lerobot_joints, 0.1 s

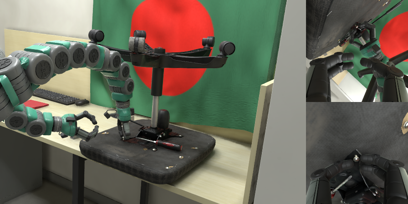R joints 9 21 -1 10 -2 23 -47, 818 -327 76, 12 -6 -99, 75 66 5, 14, tips 0 -16 129, 12 15 131, -12 15 131. L joints -30 16 -12 30 5 -24 -114, 682 -267 157, 75 -65 -13, 57 53 63, 12, tips 0 15 129, 12 -14 130, -12 -14 130. Camera -406 -931 591, 90 36 -25, 39 -92 7
{"right_j1.pos": 8.6, "right_j2.pos": 21.4, "right_j3.pos": -1.0, "right_j4.pos": 9.7, "right_j5.pos": -2.1, "right_j6.pos": 23.1, "right_j7.pos": -47.0, "right_grip.pos": 11, "right_thumb_x.pos": 0.0, "right_thumb_y.pos": -15.8, "right_thumb_z.pos": 129.2, "right_index_x.pos": 11.5, "right_index_y.pos": 14.8, "right_index_z.pos": 130.9, "right_middle_x.pos": -11.5, "right_middle_y.pos": 14.9, "right_middle_z.pos": 130.7, "left_j1.pos": -30.1, "left_j2.pos": 15.8, "left_j3.pos": -11.6, "left_j4.pos": 30.3, "left_j5.pos": 4.6, "left_j6.pos": -24.1, "left_j7.pos": -114.3, "left_grip.pos": 10, "left_thumb_x.pos": 0.0, "left_thumb_y.pos": 15.3, "left_thumb_z.pos": 129.2, "left_index_x.pos": 11.5, "left_index_y.pos": -14.3, "left_index_z.pos": 130.2, "left_middle_x.pos": -11.5, "left_middle_y.pos": -13.9, "left_middle_z.pos": 130.3}

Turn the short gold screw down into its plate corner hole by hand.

{"right_j1.pos": 11.3, "right_j2.pos": 21.5, "right_j3.pos": -3.1, "right_j4.pos": 9.5, "right_j5.pos": -0.3, "right_j6.pos": 23.4, "right_j7.pos": -78.1, "right_grip.pos": 11, "right_thumb_x.pos": 0.0, "right_thumb_y.pos": -15.5, "right_thumb_z.pos": 129.2, "right_index_x.pos": 11.5, "right_index_y.pos": 14.9, "right_index_z.pos": 130.8, "right_middle_x.pos": -11.5, "right_middle_y.pos": 14.3, "right_middle_z.pos": 130.4, "left_j1.pos": -30.1, "left_j2.pos": 15.8, "left_j3.pos": -11.6, "left_j4.pos": 30.3, "left_j5.pos": 4.6, "left_j6.pos": -24.1, "left_j7.pos": -114.3, "left_grip.pos": 10, "left_thumb_x.pos": 0.0, "left_thumb_y.pos": 15.4, "left_thumb_z.pos": 129.2, "left_index_x.pos": 11.5, "left_index_y.pos": -14.4, "left_index_z.pos": 130.2, "left_middle_x.pos": -11.5, "left_middle_y.pos": -13.9, "left_middle_z.pos": 130.2}
